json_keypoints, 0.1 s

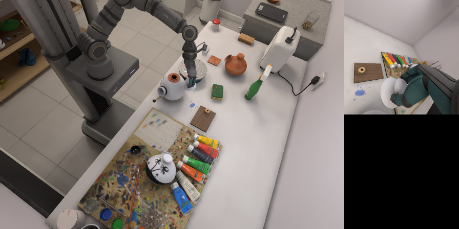R 521 123 951, 1 1 -100, 58 -82 0, 28, tips 13 18 104, 18 59 105, 3 59 105. Base. Camera 677 -442 1633, -18 46 -87, 87 49 8
{"arm": {"points": [519.9, 122.6, 1071.0, 506.7, 142.9, 951.1, 534.5, 103.5, 951.0], "thumb": [12.8, 18.3, 103.9], "index": [17.8, 59.2, 105.0], "middle": [3.1, 59.1, 105.0]}, "base": [0.0, 0.0, 0.000]}

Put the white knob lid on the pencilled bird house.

{"arm": {"points": [460.5, 145.5, 1069.1, 450.7, 159.1, 949.1, 469.7, 131.8, 949.1], "thumb": [12.8, 26.8, 102.9], "index": [17.3, 52.5, 103.5], "middle": [3.3, 55.9, 104.0]}, "base": [0.0, 0.1, 0.000]}
